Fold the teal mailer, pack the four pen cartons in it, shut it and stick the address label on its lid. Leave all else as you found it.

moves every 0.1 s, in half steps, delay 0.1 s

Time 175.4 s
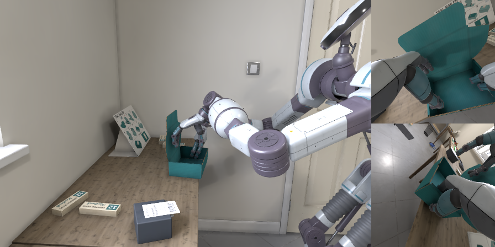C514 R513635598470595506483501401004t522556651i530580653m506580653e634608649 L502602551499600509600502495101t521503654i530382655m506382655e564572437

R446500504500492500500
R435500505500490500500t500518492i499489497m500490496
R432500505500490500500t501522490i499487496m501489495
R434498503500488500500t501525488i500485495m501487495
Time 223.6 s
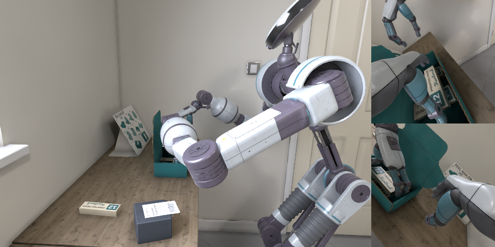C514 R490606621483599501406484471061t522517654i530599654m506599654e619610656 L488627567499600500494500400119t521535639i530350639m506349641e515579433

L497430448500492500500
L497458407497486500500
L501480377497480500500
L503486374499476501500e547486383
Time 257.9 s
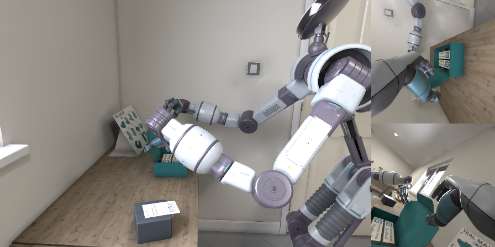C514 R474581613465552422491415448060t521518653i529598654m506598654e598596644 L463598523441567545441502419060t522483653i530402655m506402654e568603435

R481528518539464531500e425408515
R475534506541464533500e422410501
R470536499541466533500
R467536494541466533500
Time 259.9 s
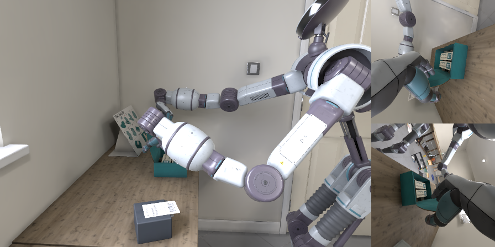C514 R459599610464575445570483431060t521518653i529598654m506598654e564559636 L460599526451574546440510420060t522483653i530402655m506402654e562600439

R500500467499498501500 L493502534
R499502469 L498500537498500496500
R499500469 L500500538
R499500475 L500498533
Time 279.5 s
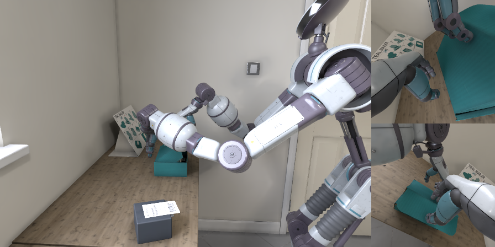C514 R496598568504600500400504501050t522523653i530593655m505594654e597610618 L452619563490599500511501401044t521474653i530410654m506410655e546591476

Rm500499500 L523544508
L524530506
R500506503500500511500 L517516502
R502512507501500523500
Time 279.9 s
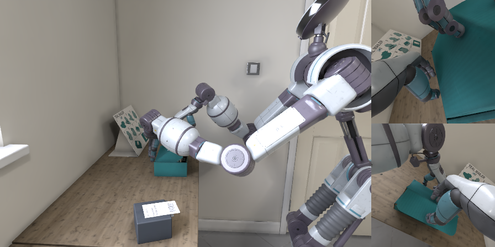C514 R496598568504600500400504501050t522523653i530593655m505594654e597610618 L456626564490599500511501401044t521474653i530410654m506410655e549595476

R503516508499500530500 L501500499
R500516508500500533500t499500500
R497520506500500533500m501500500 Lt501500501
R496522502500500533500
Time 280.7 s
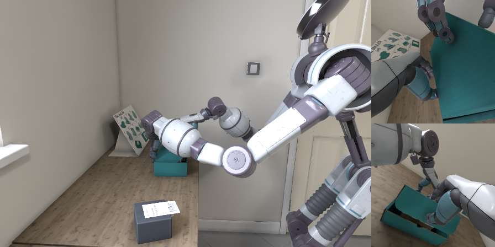C514 R493605569467594500406467501050t521522653i530593655m506593654e619621623 L457626564490599500511501401044t520474654i530410654m506410655e550596475

R493544502501500517500
R500542500500500514500
R507534501500500500500t499502500 Lt502501500
R508522500500500486500 Lt503501500
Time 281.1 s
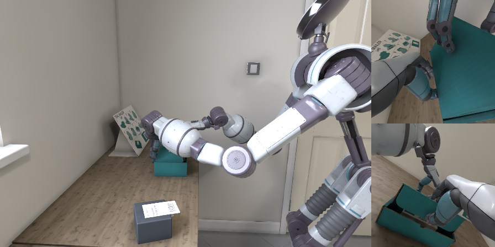C514 R492612569456590501410456501052t521521653i530593655m505593654e629624622 L456626564490599500511501401043t521474653i530410654m506410655e550596475

R507512498499500475500t500505499e466486507
R506512497499500472500t500504499i500498499m500499499
R504506496499500472500t501508499i500495499m501497499
R503508494499500475500i500495499 Lt502500500
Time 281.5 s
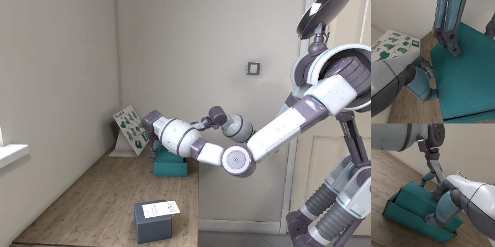C514 R494615569470595501405470501053t521522653i530594655m505597654e622622622 L456626564490599500511501401044t522475653i530410654m506410655e550595475

R503502494
Ri500496500
Rt500504500i500495500m500497500
Rt500505500i500494500m500496500 Lt501500500
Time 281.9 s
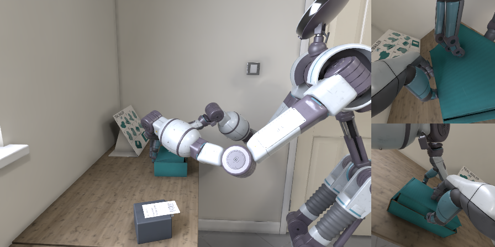C514 R495615569478598501402478502048t521526653i530592654m506595654e619621621 L456627564490600500511501401044t522474653i530410654m506410655e550595475

Rt500505499i500494499m500496500
R500506500500500494500t500503500i500495499
R500510500500500486500t500502500
R500514500499500480500t500501500i500497500
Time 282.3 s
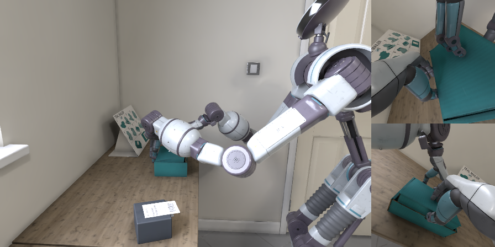C514 R495616568480598500402480501045t521527653i529590654m506593654e619621621 L456626564490600500511501401044t522474653i530410654m506410655e550595475

R500514500499500480500i500498500
R500514500499500483500t501500500
R500512500501498484500
R500514500500498486500t500497500i500502500m500502500
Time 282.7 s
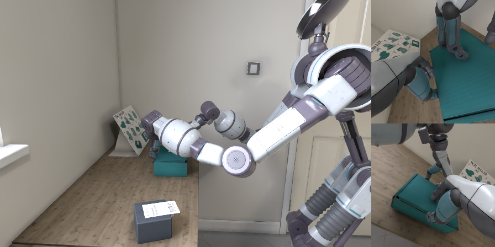C514 R496618568492600500400492502043t522527653i529590655m506591654e614619620 L456626564490600500511501401044t522474653i530410654m506410655e550595475

R500512500500500486500t500496500i500503500
R500512500i501504500
Rt500498500
R500506500500500497500
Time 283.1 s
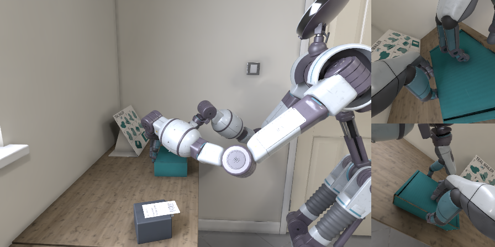C514 R496620569499600500400499501049t522523653i530592654m506593654e611618619 L456626564490599500511501401044t522474653i530410654m506410655e550595475

Ri500503500
hold
R499502499t500502500i500501500m500499500 L499498501t501498500i500501500m500502500
R499484499t500505500i500497501m500496500 L494478500t500495500i500504500m500505500
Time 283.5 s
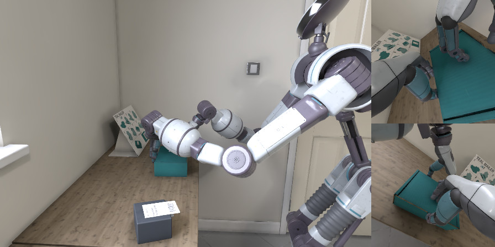C514 R496620569500600500400500501049t522523653i530592654m506593654e611618619 L456626564490600500511501401044t521474653i530410654m506410655e550595475

R496464502500498500500 L490454499m500505500
R486448512501486501500t500504500i500496500m500496500 L487428493t500496500i500504500m500505500
R477450525503474503500t500504500i500495500m500496500 L492424482497502503500t500496500i500504500
R467462532503462503500i500495500m500496500 L513444446492508506500t500498500i500501500
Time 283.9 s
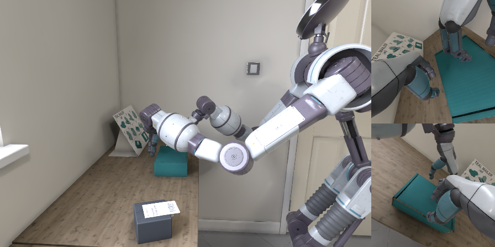C514 R494612571499600501400499492039t522528653i530588654m506588654e606614622 L455614563489599500511501401033t522469653i530415654m506416655e546591475

R464472535502454504500t500503500i500495500m500496500 L533472410485516508500t501487497i500508498m500505498
R467478532503450506500t500503500i500495500m500496500 L547494385479522511500t500499500i500502500m500501500
R468478528503450506500t500504500i500495500m500496500 L550498382475528512500t500494498i500504499m500502499
R471480528503450506500i500495500m500496500 L555504384472530512500t501488497i500508498m500504499
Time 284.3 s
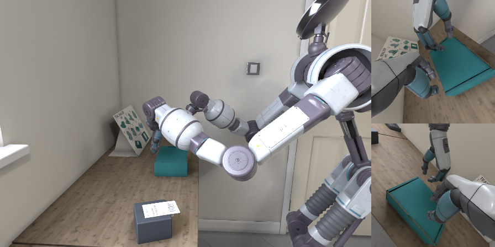C514 R487607576496600502407497464031t522532653i530583655m506584654e602609630 L461610545482598491500491400023t522463652i530420654m506419654e548592463

R471482528502452504500t499504500i500495500m500496500 L553506385471532514500t499503501i500498501m500499501
R473484529502450504500t499504500i500495500m500496500 L552510384466534515500t499507502
R471482528503450506500t500504500i500495500m500496500 L549510384465536517500
R471482528503450506500t500504500i500495500m500496500 L547512385465536517500
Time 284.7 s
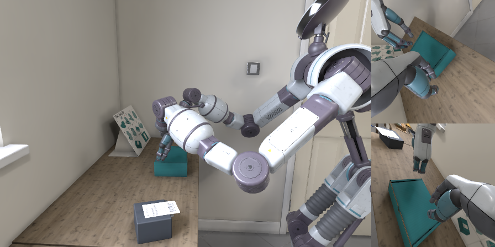C514 R481603583491600503428495431020t521537653i530576655m506578654e596598639 L472611519465590475478466409027t521465653i530418655m506418655e555590437

R471480528502452504500t500504500i500494500m500496500 L549514387464538515500m500499500
R468480531502454504500t500504500i500494500m500496500 L546514390464538515500
R467480532503456503500t500504500i500494500m500496500 L546516390464538518500
R470482529503464503500t500504500i500494500m500496500 L546516392464536518500
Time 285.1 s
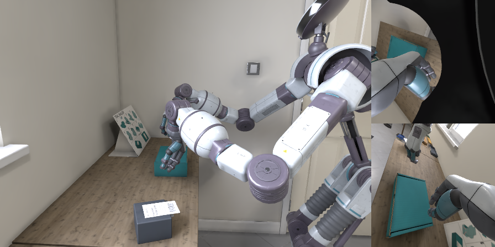C514 R474599589487599501454495411009t522541653i530569655m506573654e588589641 L480613496446577466462442428029t521466653i530418655m506417655e563585416

R475482523503474503500t500505500i500495500m500496500 L548516391465536517500
R486490512501486501500t500505500m500496500 L550516391465536517500
R496496504t500505500m500496500 L553520388465536517500
Rt500505500m500496500 L557522386465536517500
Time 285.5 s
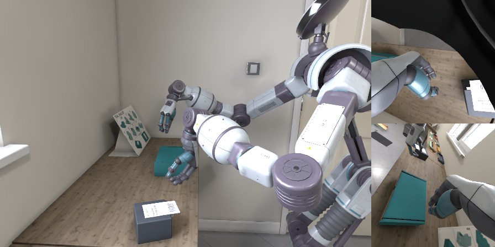C514 R471597592486599500465495406000t522546653i530565655m506569654e584585641 L488615477430562465457424452029t521467653i530418655m506417655e572578400

R500500500t500505500m500496500 L557522384468534517500
Rt500508497i500494497m500498499 L553524385474528514500
Rt502520492i499486494m500494497 L545524391478524512500
Rt501514495i499490496m500496498 L533522413485516508500
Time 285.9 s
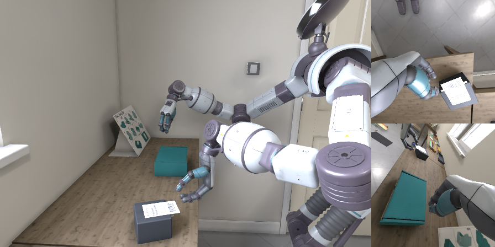C514 R471597592486599500465495406000t521550653i530564655m506565654e584585641 L499619454417547470458412479029t521467653i530418655m506417655e589563379

Rt501506498i500495498m500499500 L522518436490510505500
Rt501500500i501498499m500502501 L510508466496504502500
Rm500502501 L502504486
hold
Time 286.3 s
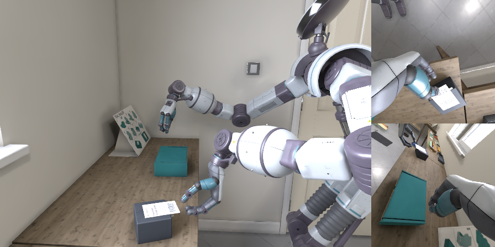C514 R471597592486599500465495406000t521551653i530565655m506564653e584585641 L503621443413542474460409487029t521467653i530418655m506417655e598551370

hold
hold
L487500496
L476502494
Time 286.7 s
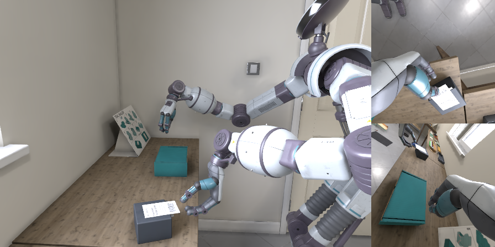C514 R471597592486599500465495406000t521550653i531565654m506565654e584585641 L502621443413542473460409487029t521467653i530418655m506417655e598551370

L470502491
L473502494
L474500492
L477500492
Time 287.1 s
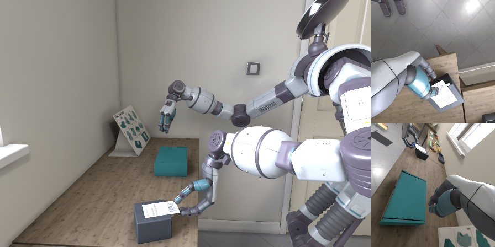C514 R471597592486599500465495406000t521550653i531565654m506565654e584585641 L496622442414543473459409487029t521467653i530418655m506417655e597552371

L476500491
L479502494
L484502496
hold
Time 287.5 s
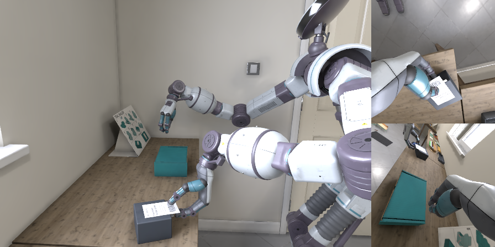C514 R471597592486599500465495406000t521550653i531565654m506565654e584585641 L492622440414542473459409487029t521467653i530418655m506417655e595553372

hold
hold
hold
hold
Lt500497500i500504500m500504500
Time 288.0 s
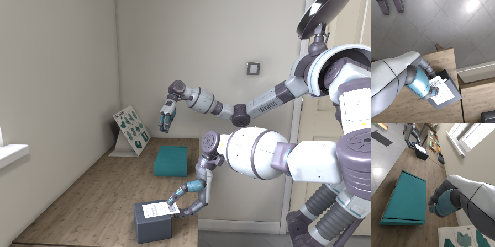C514 R471597592486599500465495406000t521550653i531565654m506565654e584585641 L492622440413542473460409487029t521467653i530418655m506417655e595553372

Lt500495500i500505500m500506500
Li500506500
Lt500496500i500506500m500506500
Lt500496500i500506500m500506500
Lt500496500i500506500m500506500
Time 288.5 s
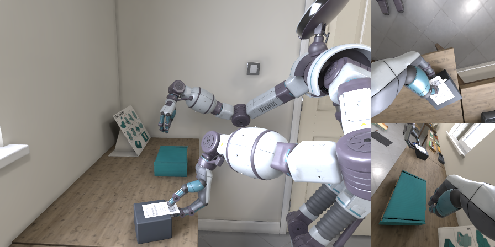C514 R471597592486599500465495406000t521550653i531565654m506565654e584585641 L492622440413542473460409487016t521461653i530425655m506424655e595553372

Lt500496500i500506500m500506500
Lt500496500i500506500m500506500
Lt500496500i500506499m500506499
Lt500496500i500505499
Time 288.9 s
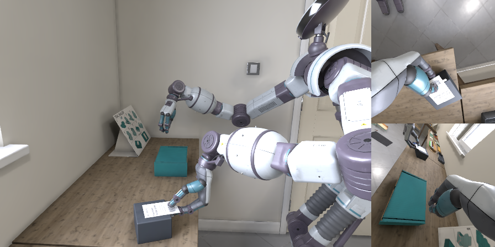C514 R471597592486599500465495406000t521550653i531565654m506565654e584585641 L492622440413542473460409487006t522457653i530431655m506431655e595553372

Lt500496500i500503500m500503500
Lt499500500i500500501m500501500
Lt500496498i500502499m500501499
L500500500t501492497i499505497m500503498
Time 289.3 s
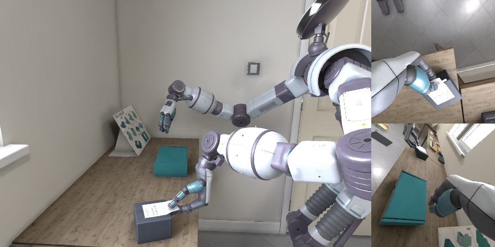C514 R471597592486599500465495406000t521550653i531565654m506565654e584585641 L492622440413542473460409487000t522454654i530435655m506435655e595553372

Lt501489496i499506497
hold
Li500505498m501503498
hold
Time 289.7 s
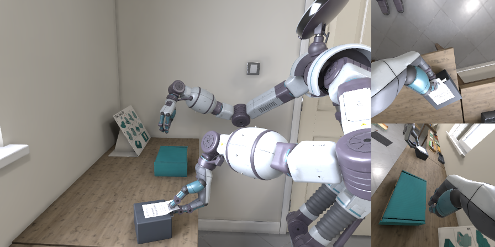C514 R471597592486599500465495406000t521550653i531565654m506565654e584585641 L491622440413542473460409487000t521453652i529436654m506435654e595553372

hold
L506488503
L511474505
L519460507
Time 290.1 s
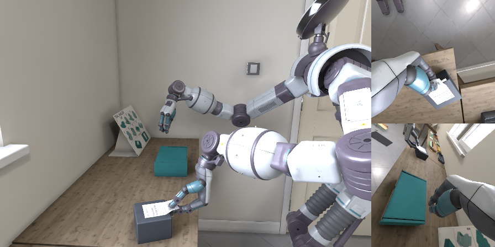C514 R471597592486599500465495406000t521550653i531565654m506565654e584585641 L491621440413542473460409487000t522452652i530436654m506435654e595553372

L520450505t501493498i500504498m500502499
L517442505t501495499i500503499m500502500
L513436504t501494499
L506426505t501493498i500505498
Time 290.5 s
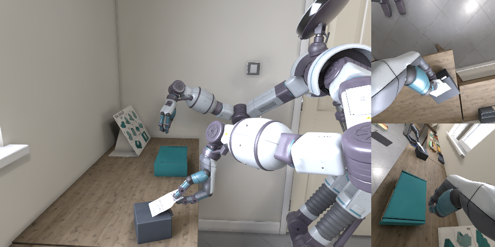C514 R471597592486599500465495406000t521550653i531565654m506565654e584585641 L495612441413542473460409487000t522452652i530436654m506436653e596548370

L503424514t501492498m500502499
L503446552500504503500t501491497i499506497
L506476593499506504500i499506498m500503498
L505498620499508507500
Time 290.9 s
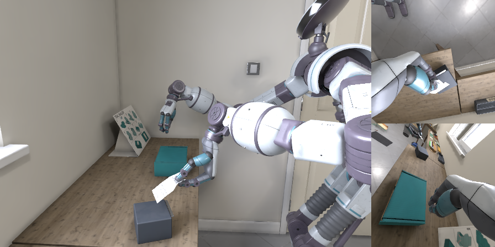C514 R471597592486599500465495406000t521550653i531565654m506565654e584585641 L497598448413542475460409488000t522452652i530436654m506436654e591550372

L501504627497510509500t501493498m500503499
L500506626498510511500t501494498i500505498m500502499
L501506624498512511500t500495499m500501500
L504506624499512510500t501493498m500502499
